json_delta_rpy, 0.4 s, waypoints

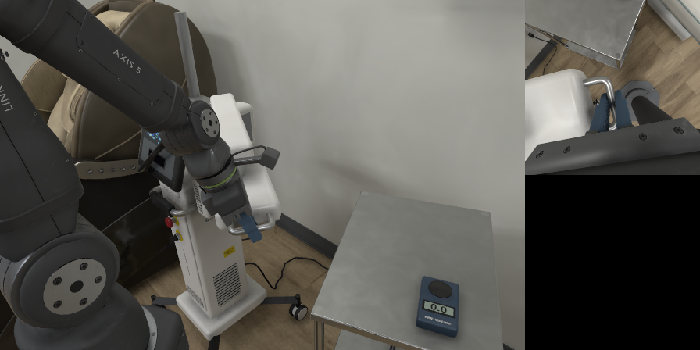R 216 -218 906, 8 -33 -94, -96 -26 1, 12. Camera -299 -303 1323, 86 10 -50, 7 -99 -8

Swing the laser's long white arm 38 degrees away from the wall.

{"arm": {"position": {"x": -7.8, "y": 48.0, "z": 1.0}, "rotation": {"roll": 0.5, "pitch": -0.5, "yaw": -6.1}, "grip": 0.00}}
